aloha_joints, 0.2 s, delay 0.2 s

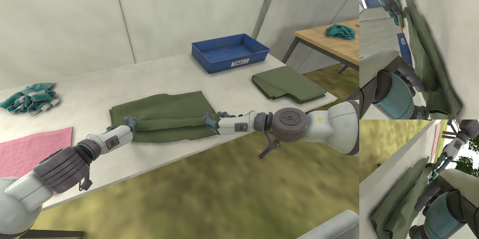R joints 115 96 -120 139 -38 -7 30, 534 -297 68, 89 1 -45, -1 100 -1, 31, tips 22 32 153, 30 84 155, 6 84 155. L joints 64 57 -61 137 9 -40 -21, 621 80 66, 89 1 -46, -2 100 0, 32, tips 21 -32 153, 30 -84 155, 6 -84 155. Torso joints 392. Base. Head -20 52. Camera 221 -26 536, 58 -21 -78, -34 -94 0
[1.123, 1.002, -1.061, 2.384, 0.161, -0.699, -0.364, 0.27, 0.021, -0.032, 0.153, 0.030, -0.084, 0.155, 0.006, -0.084, 0.155, 2.011, 1.680, -2.100, 2.422, -0.663, -0.124, 0.516, 0.26, 0.022, 0.032, 0.153, 0.030, 0.084, 0.155, 0.006, 0.084, 0.155, 0.392, 0.000, 0.000, 0.000, -0.350, 0.901]

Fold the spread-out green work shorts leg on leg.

[1.204, 1.005, -1.077, 2.394, 0.301, -0.752, -0.385, 0.33, 0.021, -0.028, 0.153, 0.030, -0.088, 0.155, 0.006, -0.088, 0.155, 1.624, 1.672, -1.663, 2.432, -0.172, -0.110, 0.130, 0.34, 0.021, 0.028, 0.153, 0.030, 0.088, 0.155, 0.006, 0.089, 0.155, 0.392, 0.000, 0.000, 0.000, -0.351, 0.901]
